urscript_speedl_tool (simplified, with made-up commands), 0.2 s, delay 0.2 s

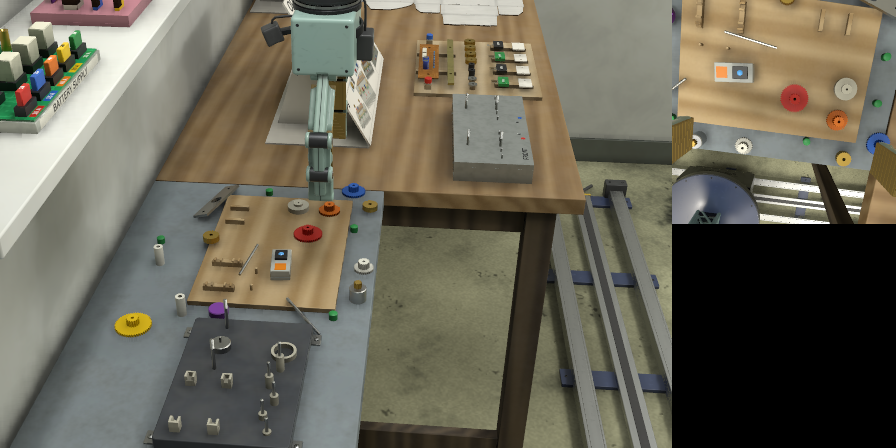R -13 625 1155, 0 100 0, 10 0 99, 176. Base. Camera 759, 0 53 85, 100 0 0

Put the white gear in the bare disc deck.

speedl(in_tool([-0.001, 0.000, 0.016, 0.00, 0.00, 0.00]), a=5)
rq_move(0)
set_base([0.000, 0.000, 0.00])
